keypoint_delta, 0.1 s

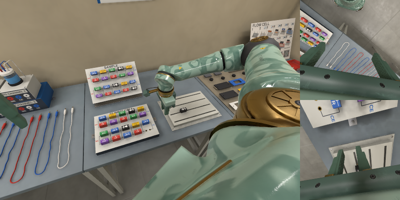R 76 507 420, 6 100 2, -32 0 95, 28. L -266 182 86, 0 100 0, -72 0 -69, 110. Base. Head -44 46. Camera 596, 0 72 69, 100 0 0

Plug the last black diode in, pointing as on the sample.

R541501516502500501503500501 L500500500 B500500500 E501500
